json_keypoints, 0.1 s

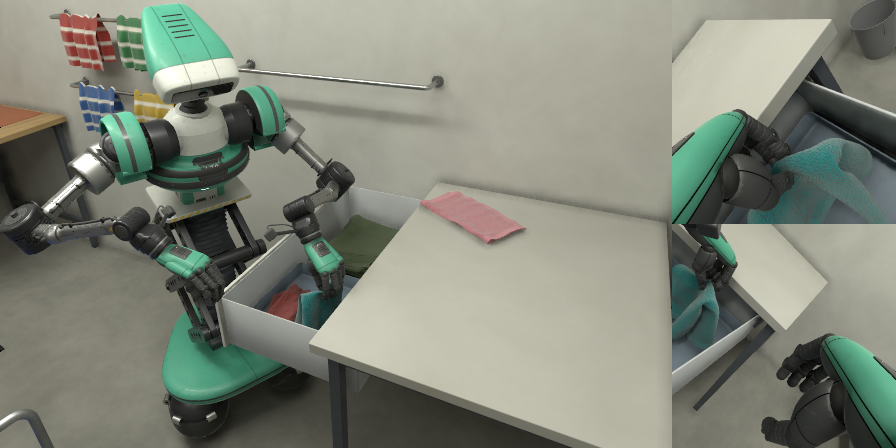R 526 -195 281, 13 11 -99, 75 64 17, 43, tips 15 18 125, 21 76 126, 4 75 125, -13 76 122, -27 78 109. L 565 87 176, 0 0 -100, -100 -7 0, 3, tips 12 -43 122, 22 -60 126, 3 -63 127, -12 -52 122, -28 -53 109. Base. Camera 1454 -457 976, -72 48 -50, 57 82 -4
{"right": {"points": [510.0, -208.4, 399.6, 502.1, -214.7, 276.0, 549.1, -174.8, 286.8], "thumb": [15.2, 17.9, 124.5], "index": [20.9, 75.5, 125.6], "middle": [3.8, 75.5, 125.4], "ring": [-12.8, 75.9, 121.8], "little": [-27.5, 77.9, 109.3]}, "left": {"points": [565.1, 87.1, 295.7, 553.1, 86.7, 175.7, 576.1, 88.3, 175.6], "thumb": [12.5, -43.4, 122.1], "index": [21.8, -60.1, 126.2], "middle": [3.3, -62.9, 127.0], "ring": [-12.4, -52.4, 122.1], "little": [-27.8, -53.2, 109.2]}, "base": [0.0, 0.0, 0.000]}

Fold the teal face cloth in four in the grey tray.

{"right": {"points": [510.0, -208.4, 399.6, 502.0, -214.8, 276.0, 549.1, -174.7, 286.8], "thumb": [14.9, 17.7, 124.3], "index": [20.9, 75.4, 125.7], "middle": [3.8, 75.5, 125.3], "ring": [-12.7, 75.6, 121.8], "little": [-28.0, 77.4, 109.3]}, "left": {"points": [565.2, 87.2, 295.9, 554.7, 86.8, 175.9, 574.6, 88.3, 175.8], "thumb": [21.0, -80.0, 99.3], "index": [19.9, -33.6, 114.1], "middle": [4.6, -45.3, 119.5], "ring": [-12.1, -51.2, 121.6], "little": [-27.9, -53.6, 109.2]}, "base": [0.0, -0.2, 0.000]}
